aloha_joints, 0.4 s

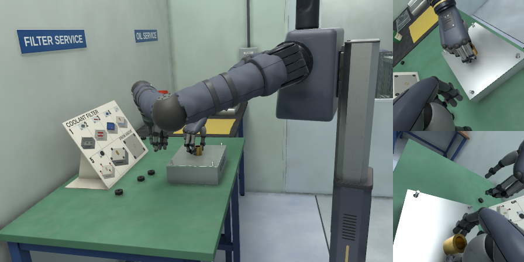R joints 81 30 -107 103 75 -33 3, 462 16 949, 0 2 -100, 26 96 2, 36, tips 15 21 125, 24 73 125, 6 72 126, -10 40 66, -21 40 59. L joints 68 47 -71 94 89 -74 -35, 523 189 1013, -6 22 -97, -19 95 23, 46, tips 15 -16 126, 22 -79 127, 4 -75 127, -12 -59 116, -27 -65 108. Torso joints 800. Base. Camera -134 1120 1396, 45 -84 -28, -89 -46 -6
[1.181, 0.812, -1.241, 1.642, 1.555, -1.296, -0.619, 0.48, 0.015, -0.016, 0.126, 0.022, -0.079, 0.127, 0.004, -0.075, 0.127, -0.012, -0.059, 0.116, -0.027, -0.065, 0.108, 1.412, 0.516, -1.871, 1.793, 1.310, -0.575, 0.055, 0.38, 0.015, 0.021, 0.125, 0.024, 0.073, 0.125, 0.006, 0.072, 0.126, -0.010, 0.040, 0.066, -0.021, 0.040, 0.059, 0.800, 0.000, 0.000, 0.000]

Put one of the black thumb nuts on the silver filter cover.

[1.181, 0.812, -1.241, 1.642, 1.555, -1.296, -0.620, 0.99, 0.015, 0.012, 0.123, 0.024, -0.106, 0.124, 0.007, -0.106, 0.126, -0.010, -0.040, 0.067, -0.022, -0.040, 0.062, 1.412, 0.516, -1.871, 1.793, 1.311, -0.575, 0.055, 0.38, 0.015, 0.021, 0.125, 0.024, 0.073, 0.125, 0.006, 0.072, 0.126, -0.010, 0.040, 0.066, -0.021, 0.040, 0.059, 0.800, 0.000, 0.000, 0.000]
